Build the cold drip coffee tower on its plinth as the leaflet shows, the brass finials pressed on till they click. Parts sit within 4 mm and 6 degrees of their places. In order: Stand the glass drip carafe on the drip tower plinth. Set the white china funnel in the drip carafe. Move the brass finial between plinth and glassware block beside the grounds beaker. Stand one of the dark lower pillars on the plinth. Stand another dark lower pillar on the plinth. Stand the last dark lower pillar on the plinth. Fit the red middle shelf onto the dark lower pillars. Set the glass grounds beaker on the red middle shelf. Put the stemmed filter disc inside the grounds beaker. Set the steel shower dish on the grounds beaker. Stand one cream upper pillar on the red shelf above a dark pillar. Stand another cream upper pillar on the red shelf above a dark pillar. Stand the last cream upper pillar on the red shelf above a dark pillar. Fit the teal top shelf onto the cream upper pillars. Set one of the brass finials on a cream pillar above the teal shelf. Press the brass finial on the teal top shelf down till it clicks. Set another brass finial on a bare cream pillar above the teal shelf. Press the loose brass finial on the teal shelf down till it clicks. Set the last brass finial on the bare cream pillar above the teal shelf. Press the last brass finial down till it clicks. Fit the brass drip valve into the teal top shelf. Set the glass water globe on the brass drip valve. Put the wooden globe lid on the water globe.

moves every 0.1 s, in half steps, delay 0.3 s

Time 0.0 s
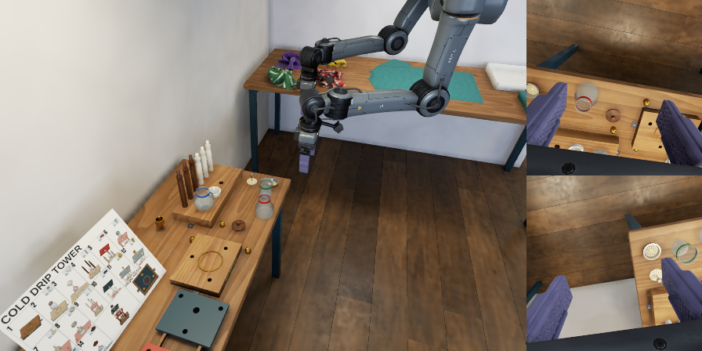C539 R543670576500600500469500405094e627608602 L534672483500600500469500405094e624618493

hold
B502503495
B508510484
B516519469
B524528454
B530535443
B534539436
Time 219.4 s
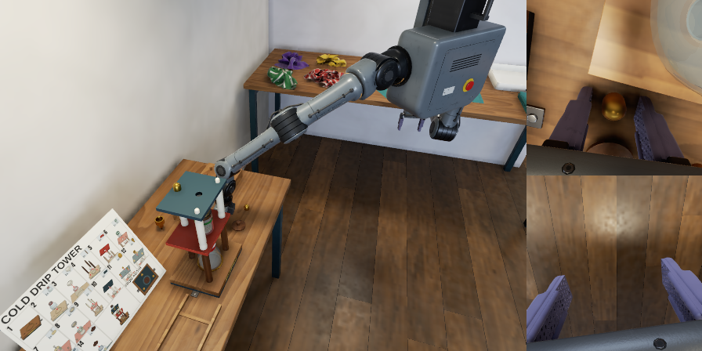C539 R696745656500600500401500514094e691691569 L453758494487599503522500598045e518637486

hold
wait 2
L499476496
L496448491
L491418486500500502500
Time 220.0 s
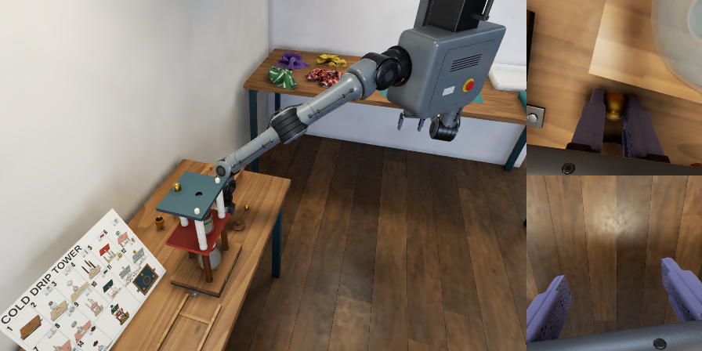C539 R696745656500600500401500514094e691691569 L453758494487599503522500598022e518637486

L491402486
L492394492
L489394495500500498500e479374547
L484394497
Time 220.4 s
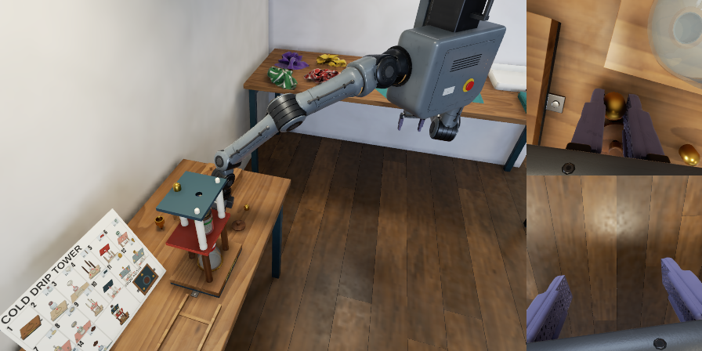C539 R696745655500600500401500514094e691691569 L452744492486599503522501598022e515624483

L478394497
L473394502
L468396507
L468396507
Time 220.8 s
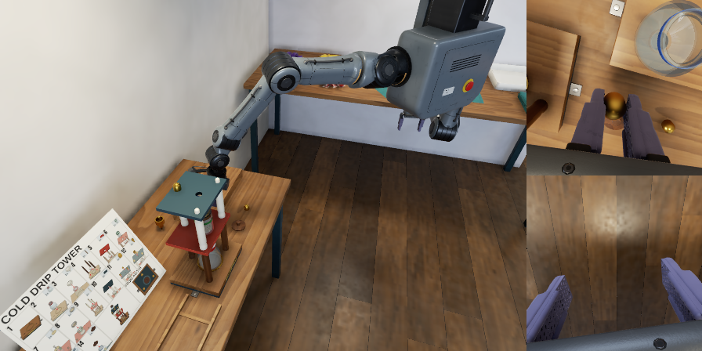C539 R696745656500600500401500514094e690692569 L449721491486599503522500598022e511596491

L469398501
L471396492
L476396480
L483400465
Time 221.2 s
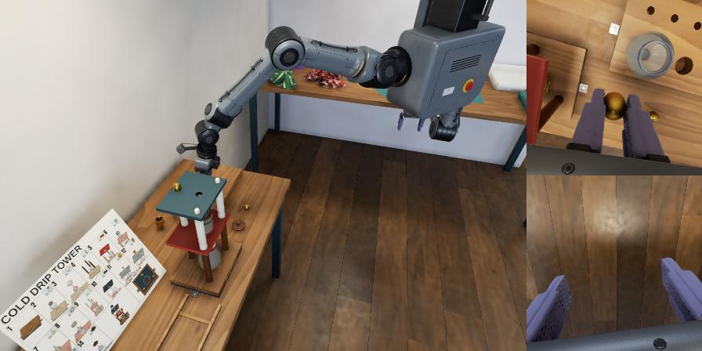C539 R696745656500600500401500514094e690692569 L444700492486599503522500598022e513580495

L490406453
L497414438
L504426425
L509442412
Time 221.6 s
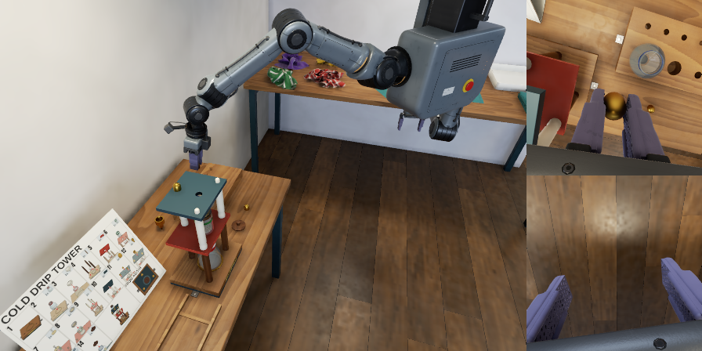C539 R696745656500600500401500514094e690692569 L438677488486599503522500598022e518569496

L516456403
L518470400
L521482396
L524494395
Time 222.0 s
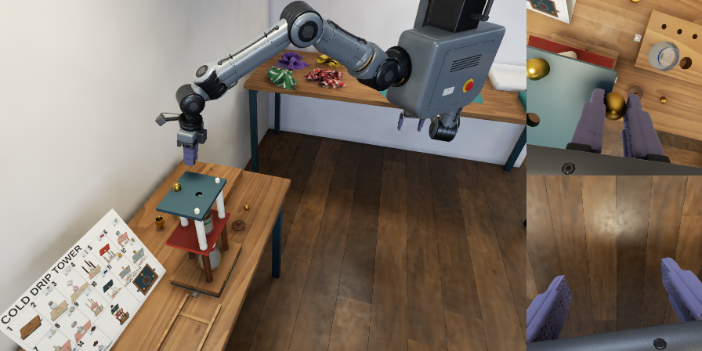C539 R696745656500600500401500514094e690692569 L440659468486599503522500598022e523563491

L526504395
L525512397
L524518403
L518526428
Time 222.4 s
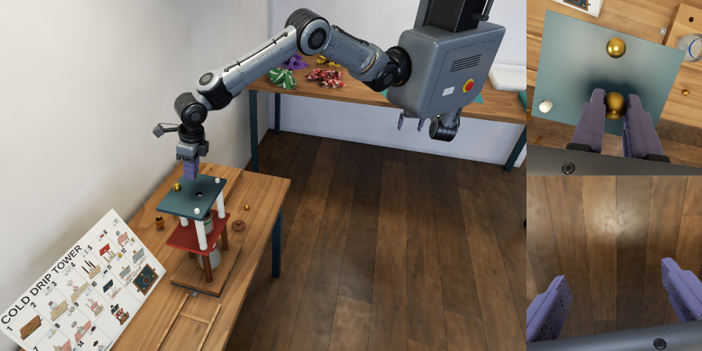C539 R696745656500600500401500514094e690692569 L445656445487599503522500598022e526565482

L510530455
L504520480
hold
hold
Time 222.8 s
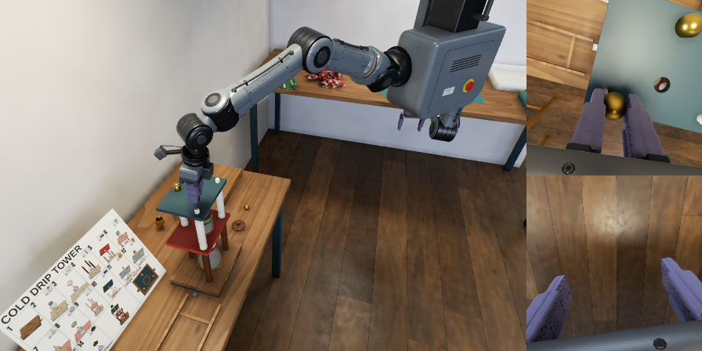C539 R696745655500600500401500514094e690692569 L450661427487599503522500598022e528574472

hold
L500500500
L497500495
L495500493
L497504495
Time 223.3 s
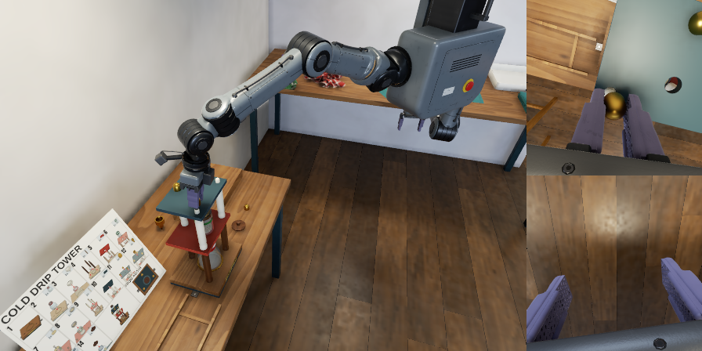C539 R696745656500600500401500514094e690692569 L450662425487599503522500598022e528576471

L500506498
L500508498
L500508498
L500510500
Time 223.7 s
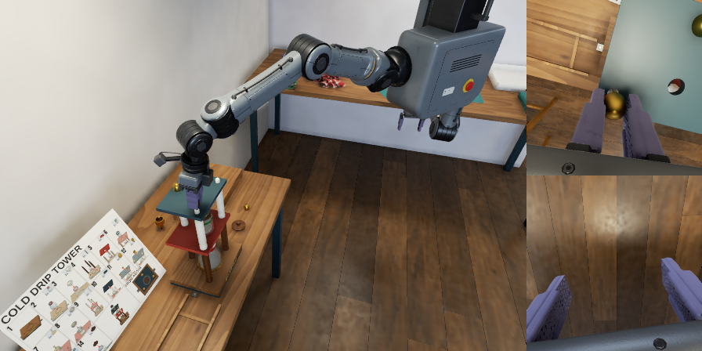C539 R696745656500600500401500514094e690692569 L449663424487599503522500598022e527578471

L500510502
L500510502
L500510500
L500508500
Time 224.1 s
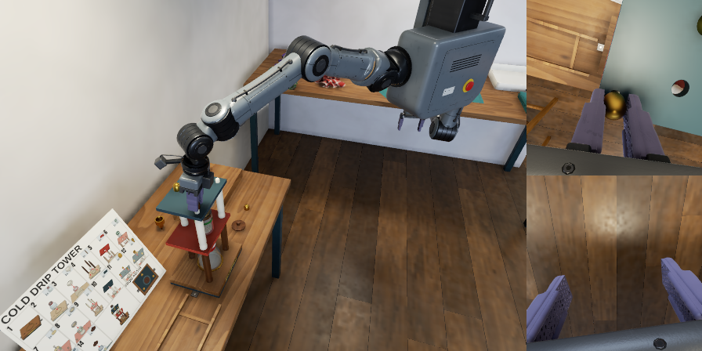C539 R696745656500600500401500514094e690692569 L449665424487599503522500598022e527579470

L500508500
L500508500
L500508500
L500506498
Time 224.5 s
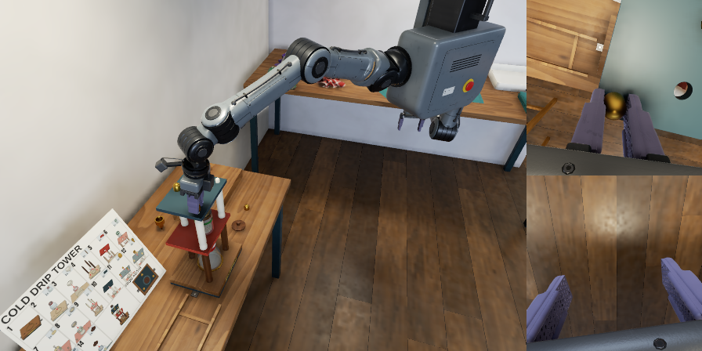C539 R696745656500600500401500514094e690692569 L449667424487599503522500598022e527580470

hold
hold
hold
L500498500500500500516
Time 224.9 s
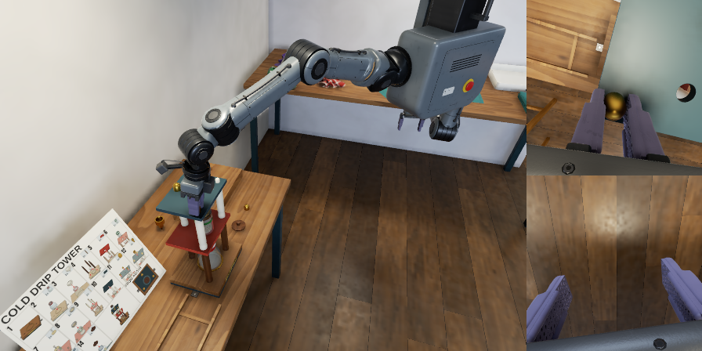C539 R696745656500600500401500514094e690692569 L449669424487599503522500598022e526581470

hold
hold
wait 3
L500494500
L500482500
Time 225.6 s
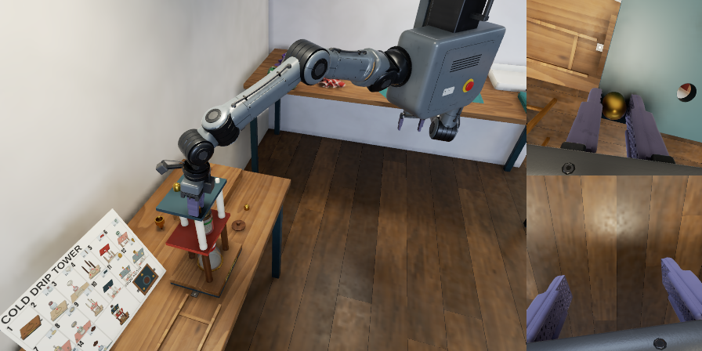C539 R696745656500600500401500514094e690692569 L449669424487599503522500598035e526581470

L500472500
L500470500
L500478502
hold
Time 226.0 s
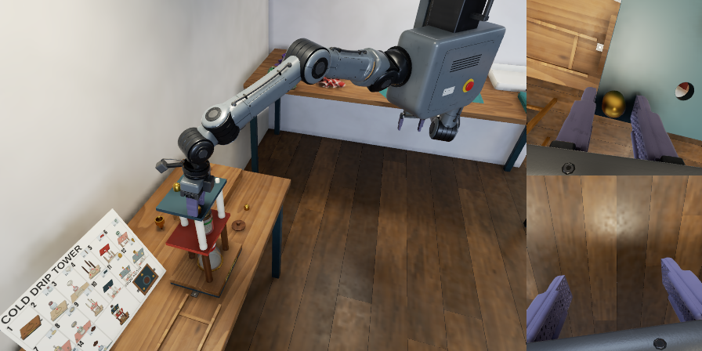C539 R696745656500600500401500514094e690692569 L449667424487599503522500598038e527580470

L502498500
L500500500500500500462
hold
L500500500
